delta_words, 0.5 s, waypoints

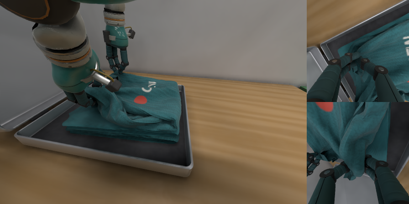R -166 151 256, -27 81 52, -34 42 -84, 3, tips 0 -16 145, 12 5 146, -12 4 146. L -135 134 427, -13 98 14, 79 19 -59, 0, tips 0 4 146, 12 -3 146, -12 -7 148. Base. Head 8 34. Camera 260, 0 56 83, 100 0 0

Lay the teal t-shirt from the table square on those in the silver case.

R right 0 close 3t500515494i500489495m500490495 L left 4 up 1 away 6 tipnear 2 cw 16 tipleft 2 open 1t500468477i500524486m500527485 B500500500 E501500
